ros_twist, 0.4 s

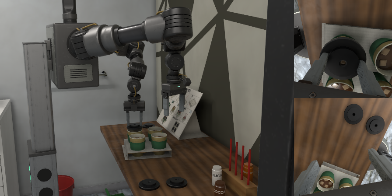R 414 -330 287, 0 0 -100, -91 -41 0, 92. L 367 54 138, 0 0 -100, 93 -36 0, 55. Base. Camera -184 -1546 614, 36 91 -20, 93 -37 -1

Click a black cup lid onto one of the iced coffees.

right_twist: {linear: {x: 0.000, y: 0.000, z: 0.000}, angular: {x: 0.00, y: 0.00, z: 0.00}}
right_gripper: {position: 0.092}
left_twist: {linear: {x: -0.001, y: 0.002, z: -0.040}, angular: {x: 0.00, y: 0.00, z: 0.00}}
left_gripper: {position: 0.044}
cmd_vel: {linear: {x: 0.000, y: 0.000}, angular: {z: 0.000}}
